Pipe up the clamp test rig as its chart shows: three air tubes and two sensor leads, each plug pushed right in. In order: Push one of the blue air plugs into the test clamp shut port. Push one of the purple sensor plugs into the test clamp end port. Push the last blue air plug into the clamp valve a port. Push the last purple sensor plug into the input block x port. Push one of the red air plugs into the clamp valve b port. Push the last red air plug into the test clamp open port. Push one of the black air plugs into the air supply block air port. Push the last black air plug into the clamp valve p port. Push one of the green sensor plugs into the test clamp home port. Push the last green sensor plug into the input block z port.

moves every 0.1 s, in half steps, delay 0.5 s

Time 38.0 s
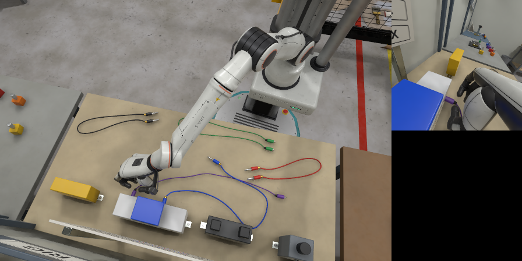C565 R436752306491595470404499529014t524542654i524593656m509561601r486558588l469557579e539641381

R520462513467508499500r500499502l501500502
R525466513466506496500
R529472513466506491500l500499501
R531474514465506489500l500499501
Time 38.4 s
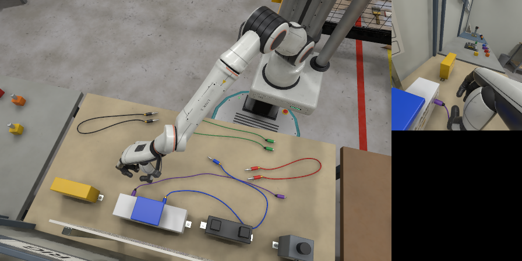C565 R438741314488592464405500531013t524542654i524592657m508562604r486558591l469556581e544630389

R534480513467506485500
R536484512469504482500
R536486514470504480500
R540488514471504478500
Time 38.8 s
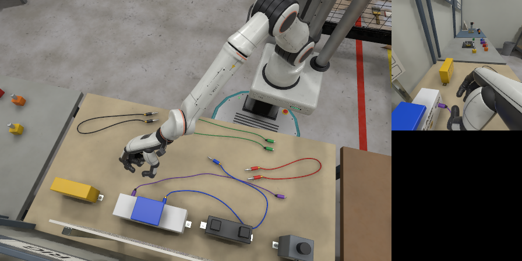C565 R442732315486580442407509535013t524542654i524592657m509561605r486557594l470556584e549622396

R543490513473504474500
R544492514476504472500
R546496515480504469500
R545494512483504468500
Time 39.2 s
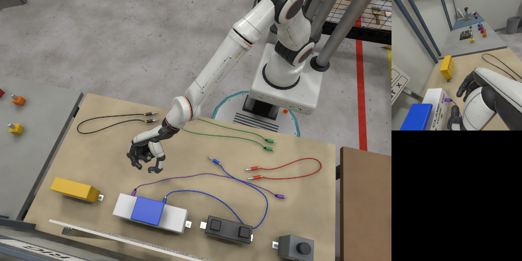C565 R450727316491565425411528535013t524542654i524592657m509561605r486557594l469555584e554617403

R546494511484504467500
R545496512486504466500
R546496511488502467500
R549498510491502466500
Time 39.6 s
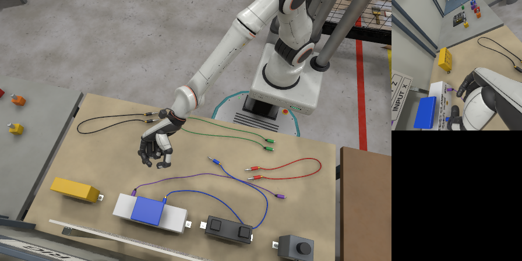C565 R459724318498550413420551531013t524542654i524592657m509561605r486557594l469555584e557613408

R547498509496504464500
R547496509498504465500
R547498509501504464500
R549500510503506463500
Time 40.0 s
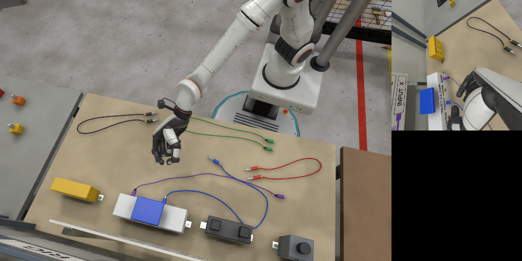C565 R469722320504539408437573527013t524542654i524592657m509561605r486557594l469555584e560611412

R547500509507506465500
R548500507510504467500
R547500504514504469500
R547502504516506470500
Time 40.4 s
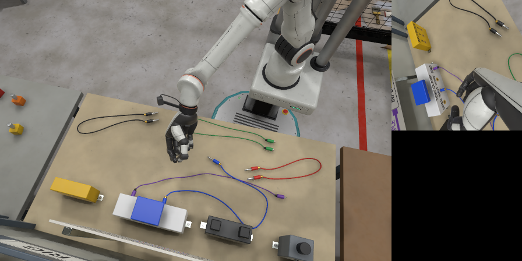C565 R481722322510533406460588527013t524542654i524592657m509561605r486557594l469555584e563609415

R546502504519506472500
R546502504521506473500
R544504503525508475500
R542504502527508478500
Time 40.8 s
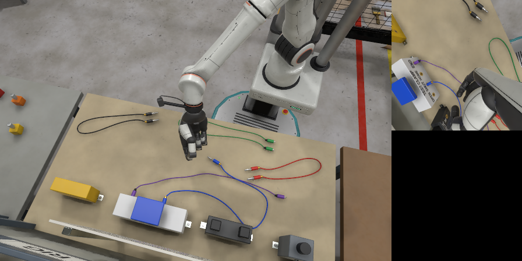C565 R492722324512536407486593534013t524542654i524592657m509561605r486557594l469555584e565608416

R543506500528508481500
R539506498529508484500
R538506497532508487500
R535508498532508490500
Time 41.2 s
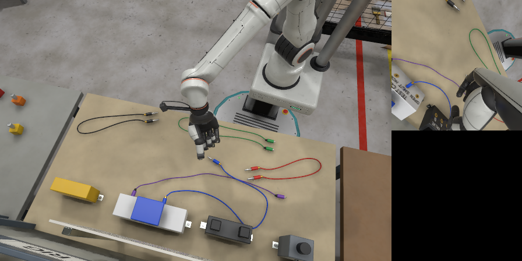C565 R502724326515547413509587548013t524542654i524592657m509561605r486557594l469555584e567608415

R535510498533510493500
R531510496534510495500
R530510495534508500500
R528512494532510503500
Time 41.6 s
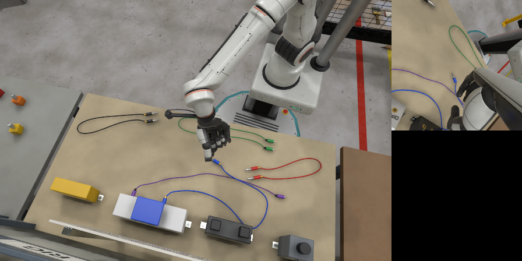C565 R511726327516563424524572565013t524542654i524592657m509561605r486557594l469555584e567608412

R529514492533510506500
R526514493533510506500
R525516495534510509500
R523518494532510512500
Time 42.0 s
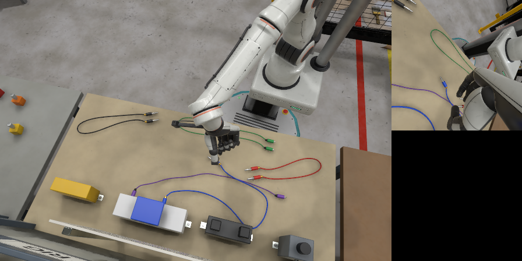C565 R518729328513580442533552579013t524542654i524592657m509561605r486557594l469555584e567610405

R522520493530510516500
R519520494528512515500
R518520496529512518500
R517522498528510519500
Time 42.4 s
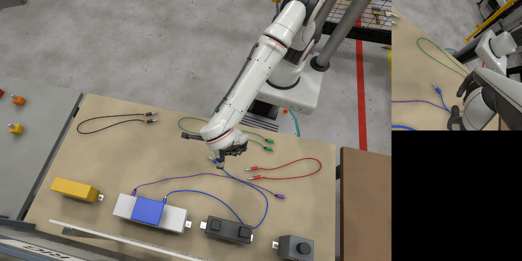C565 R523733329505593464538532587013t524542654i524592657m509561605r486557594l469555584e566614397

R515526497526510520500
R513532496525510522500
R508548497524508519500
R504564502521506516500
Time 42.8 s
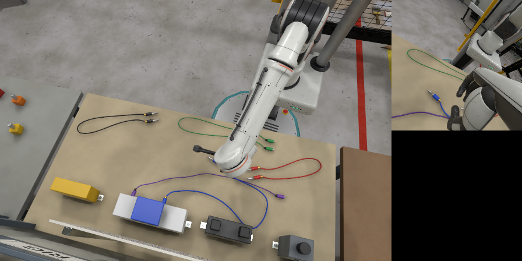C565 R527738329492599487543515589013t524542654i524592657m509561605r486557594l469555584e566619386

R493562505511504508500
R488546510
R489522508
hold
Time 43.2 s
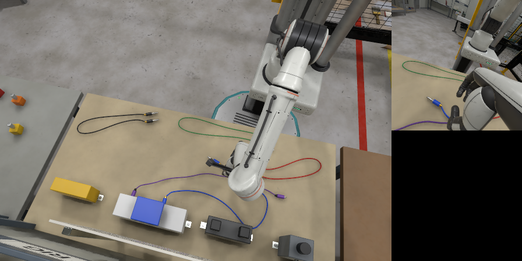C565 R529744329477597508548504587013t524542654i524592657m509561605r486557594l469555584e567627375

hold
hold
R485504510
R470512518
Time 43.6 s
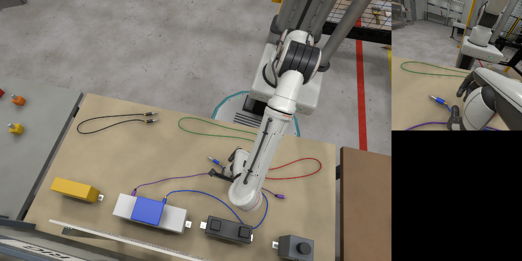C565 R527756330472594517551499586013t524542654i524592657m509561605r486557594l469555584e565637366

R461518523500502500500
R464520522
R474522516
R488522510
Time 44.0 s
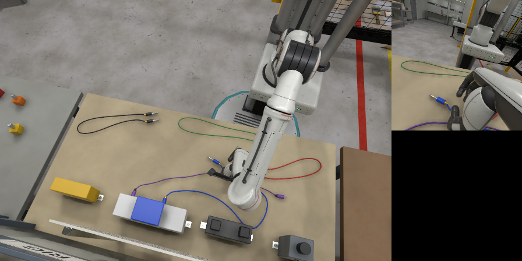C565 R527756330472595516551500586013t524542654i524592657m509561605r486557594l469555584e565637366

R495520504
R496516503
R498510504
hold
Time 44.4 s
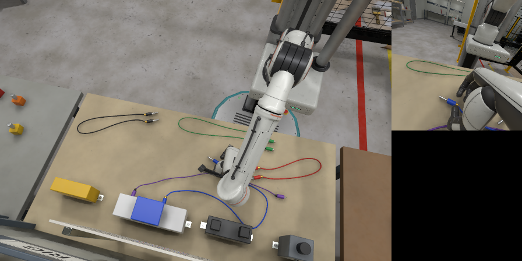C565 R519761335472595517551500586013t524542654i524592657m509561605r486557594l469555584e561639367

Rt500500501
R499504502t500504501i500496501
hold
hold
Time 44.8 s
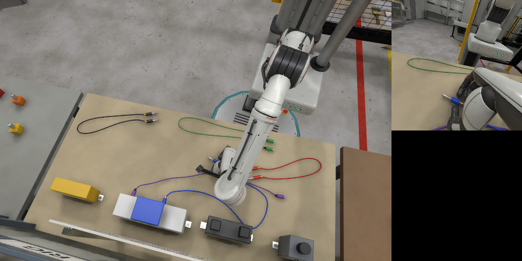C565 R518765335472594517551500586013t524542654i525591656m509561605r486557594l469555584e559641366

R501504503500502500500t499502500i500496500
Ri500496500
R501504503500500500500t499502500i500496500
Rt499502501i500496501
Rt499503501i500496501
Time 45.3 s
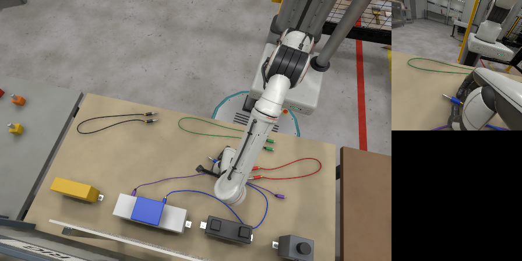C565 R517765335472595517551500586008t525546654i525588656m509561605r486557594l469555584e559641366

Rt500503501i501496501
Rt500498500i500500501
Rt500501499i500498499r500500499
Rt500503498i500496498m500500496r500500496l501501497
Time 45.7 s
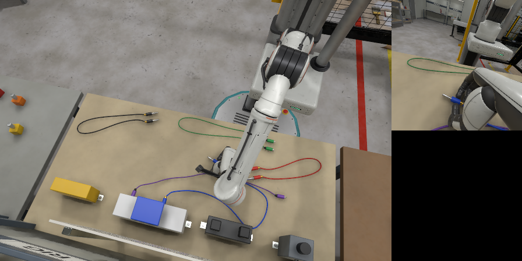C565 R517765335472594517552500585004t525548654i525584656m509561605r486557594l469555584e559642366

Rt500506498i500495497m500500495l501501496
Ri501495498r500500496l502501496
Ri501495498m500500495r500500496l501501496
Rr500500496
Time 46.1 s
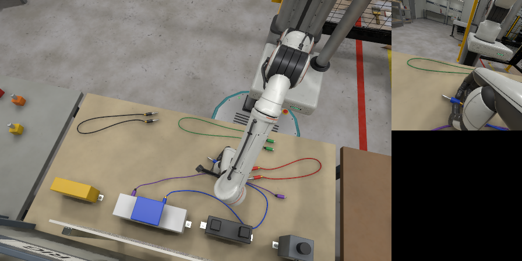C565 R518765335472594517552500585001t525549654i526582656m509561605r486557594l469555584e559641366

Rm500500496r500501496l500501497
Rm500500496r500501496l500501497
hold
R500492504500498500500t501512496i502489495m500501497r500501497l500501497
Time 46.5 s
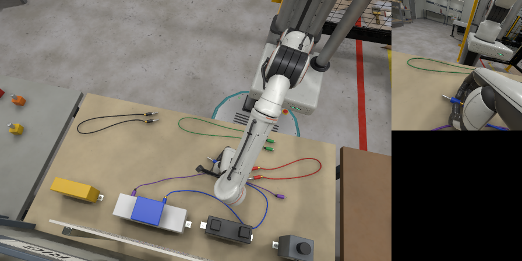C565 R517765335472594517552500585000t525550653i526581655m509561600r486557589l470556580e559642366

R500472504500492500500t502520491i503482490m500502498r499502498
R502454501500488500500t503521490i504481489m500501497r499502498
R504448497500486500500t503517492i500483491m500501497r499502498l500501498
R506456492502480501500t504520490i497482490r500502498
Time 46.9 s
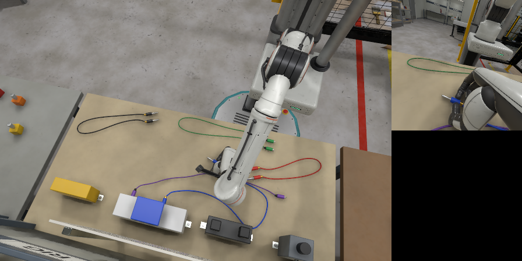C565 R517765335472594517552500585000t525550653i526581656m509562594r486558584l470558576e559641366

R509472487502474501500t505522488i502480488
R512488481502470501500t505524488i502478487r500501499
R510494476501466503500i504479487
R513496475499464502500
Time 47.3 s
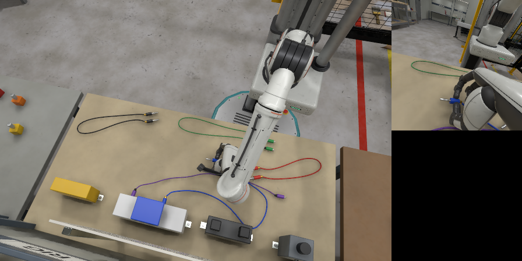C565 R517758335471595515546500589000t523552654i530579655m509563591r486560581l469559574e561638368

R512496477500464500500t505523487
R512496477500462500500
R510496476500462500500
R510496476499464502500
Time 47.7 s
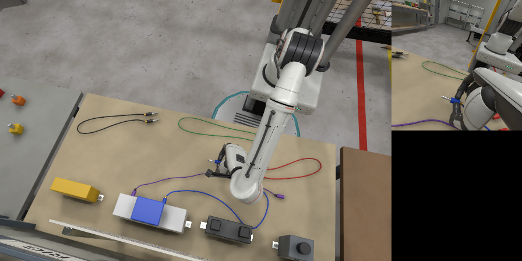C565 R519753331468595509527500596000t523552654i527579656m509564589r486561580l469560572e566633370

R512498477499464502500
R512496477500462500500
R511496474500462500500
R510496476499464502500
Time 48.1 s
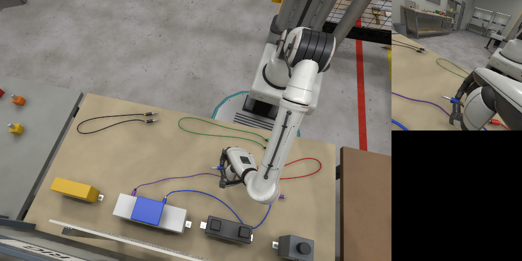C565 R522753325467595499498500600000t524552654i526579656m509564589r486561580l469560572e572630370

R510496476499464502500
R510496476500464500500
R510496476500464500500
R509496478499464502500
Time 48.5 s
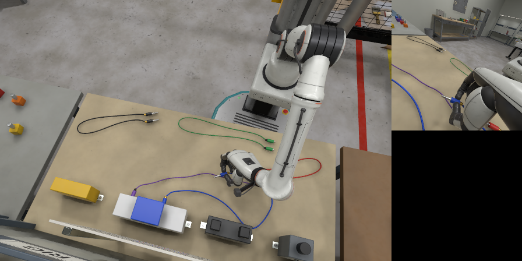C565 R524752319469594490470500595000t524552654i526579656m509564589r486561580l469560572e577627372

R508496477497462501500
R509496475498462499500
R510496476500464500500
R509494475499464502500
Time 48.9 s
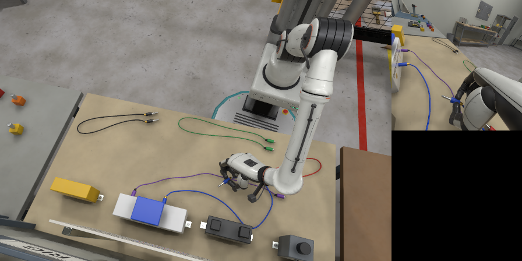C565 R526752312472594482445500583000t524552654i526579656m509564589r486561580l469560572e581624374

R509496475499462502500
R507498474498464499500
R503504472498468499500
R500510473497472501500
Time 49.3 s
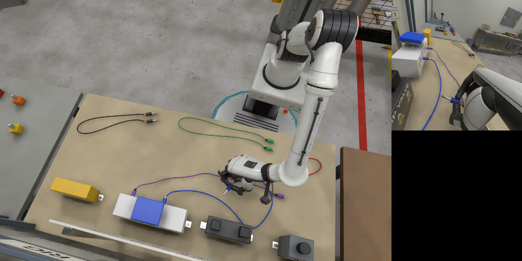C565 R529752306479594475423500564000t524552654i526579656m509564589r486561580l469560572e583621378

R498516474499478502500
R496514482500486500500
R497506492t506522488i504480488m500500499
hold
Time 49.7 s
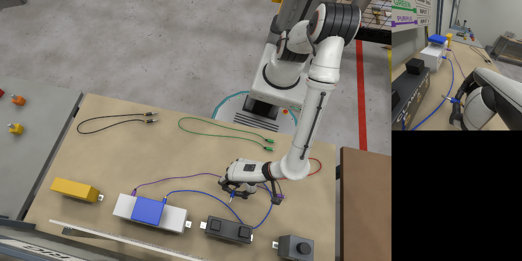C565 R531752299487594470409500540000t524552654i526579656m509564589r486561580l469560572e584619381

hold
Rt504518491i503484491m500501499r500501498l500500499
Rt503513494i501488494m500501498r499501497l500501498
Rt502510496i498490495r499501498l500501499
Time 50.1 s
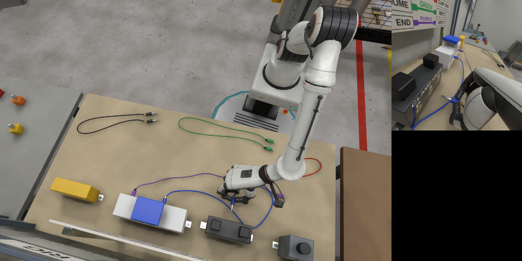C565 R531755294491594468404500527000t524552654i526579656m509564589r486561580l469560572e583620379

R498500504t502511495i495490494m501500500l501500500
Ri501490494m500500501r500500501l501499501
Rt503512494i502489494
Rt503511495i502490495m500500501l501499501
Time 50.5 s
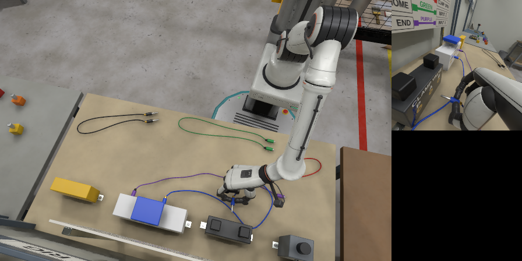C565 R531755294491594468404500527000t526552654i533579656m509564588r486562579l468560571e583620379

Rt502511495
hold
R497498501
R497498492500496500500
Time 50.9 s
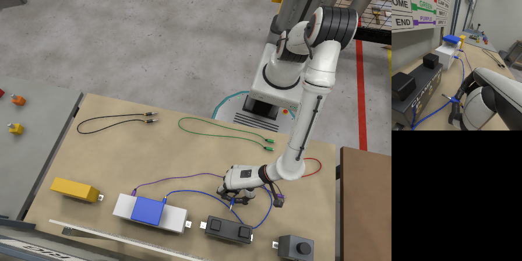C565 R531755294491594468404500527000t526551654i526580657m509565588r485562578l468560571e583620379

R498498483500492500500
R496498473500490500500
R494498468500492500500
R492498471
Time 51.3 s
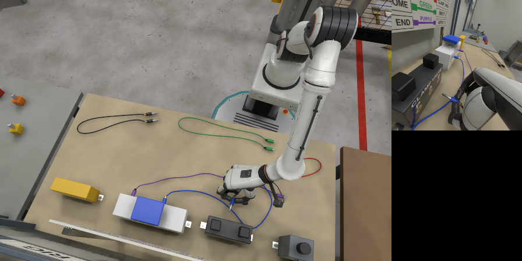C565 R531755294491594468404500527000t526551654i526580657m509565588r485562579l469559571e583620379

R493498478498498499500t501512495i502489494
R494498486t501510495i502490494
R495498488
hold
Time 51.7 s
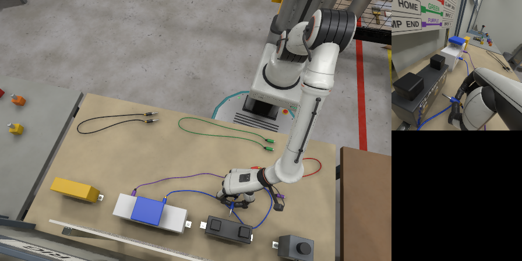C565 R530755289493594468402500521000t526551654i526580657m510565588r485562579l469559571e582621378

hold
hold
hold
R498498495
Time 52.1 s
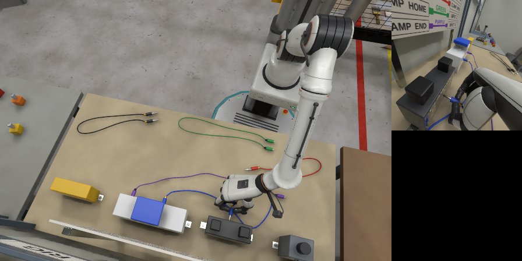C565 R529756284494594468402500520000t526551654i526580657m510565588r485562579l469559571e581623376

R498498487
R498498483
R498498483t502508497i502491496
R500498491t501503499i501497499
R502498501t500499500i499500500l500500501
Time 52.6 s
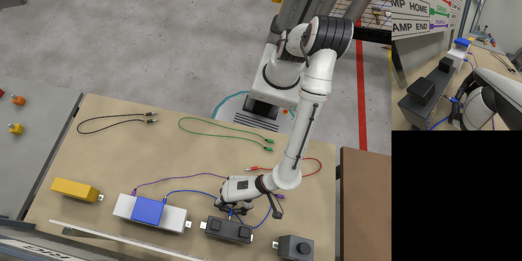C565 R528756284494594467402500520000t526551654i526580657m510565588r485562579l469559571e581624375

R503500508499500502500t500498500i499501500l500500501
R503502515497504501500t501498500i500501499l501500500
R505504521497506501500t500497500i500502499l501500500
R503502520497504501500t500494500i500506499m500499503r500499502l501499501
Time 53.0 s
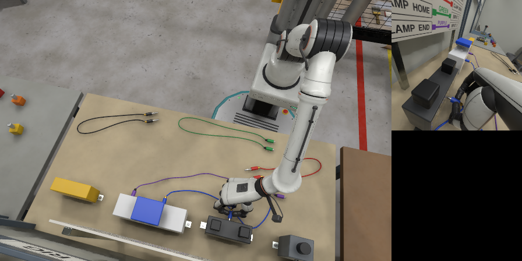C565 R528756281494594468402500520000t525552653i526580657m510565588r485562579l469559571e580625373

R502500513i499507500m500498509l500500504
Rt499498501i499504500m500497510r500497508l501498505
Rm499498510r500498505l501497508
Rt499505501i500497500m499500509r500497511l502497509
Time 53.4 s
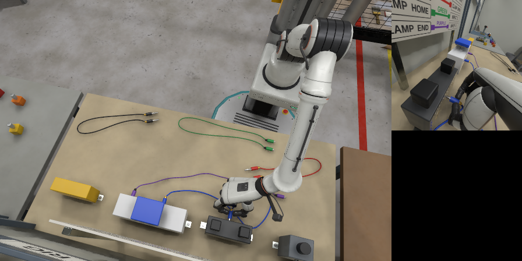C565 R528756282493594467402500521003t526549654i525583657m510565588r485562579l468559572e581624374

Rt500507500i501495500
Rt500505500r500499506l501500504
Rt500503500i501495500
Ri500495500
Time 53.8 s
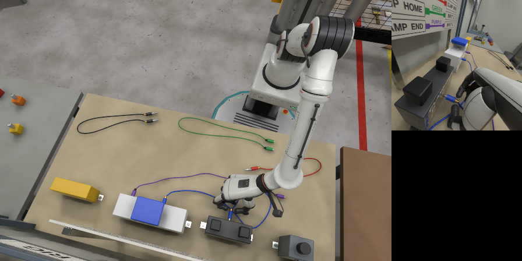C565 R529756285492594466403500523010t525544654i525589656m510562596r486560582l468558575e581624375

Rt500502500i500495500
Rt500503500i500495500
Rt500504500i500500499
Rt500504499
